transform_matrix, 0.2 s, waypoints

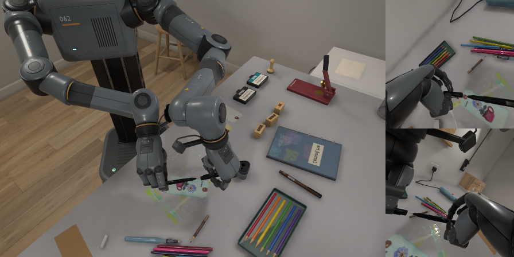R 669 223 98, 32 15 -94, 94 -16 29, 0, tips 17 34 108, 25 54 109, 6 45 63, -14 43 57. L 649 354 86, -32 -24 -92, -64 -66 40, 0, tips 13 -38 109, 24 -54 112, 6 -44 65, -13 -42 59. Camera 1054 288 696, -70 4 -72, 10 99 -5
right matrix: 0.104 0.943 0.317 0.669 0.977 -0.157 0.146 0.223 0.187 0.295 -0.937 0.098; gripper: 0.000; thumb: 0.017 0.034 0.108; index: 0.025 0.054 0.109; middle: 0.006 0.045 0.063; ring: -0.014 0.043 0.057
left matrix: 0.696 -0.644 -0.318 0.649 -0.716 -0.655 -0.241 0.354 -0.054 0.395 -0.917 0.086; gripper: 0.000; thumb: 0.013 -0.038 0.109; index: 0.024 -0.054 0.112; middle: 0.006 -0.044 0.065; ring: -0.013 -0.042 0.059

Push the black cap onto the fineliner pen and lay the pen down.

right matrix: 0.104 0.943 0.317 0.669 0.977 -0.157 0.147 0.223 0.188 0.294 -0.937 0.097; thumb: 0.019 0.039 0.106; index: 0.024 0.048 0.105; middle: 0.006 0.044 0.063
left matrix: 0.676 -0.661 -0.325 0.650 -0.734 -0.642 -0.220 0.351 -0.063 0.388 -0.920 0.089; thumb: 0.018 -0.046 0.106; index: 0.023 -0.042 0.104; middle: 0.006 -0.045 0.065; ring: -0.014 -0.042 0.059
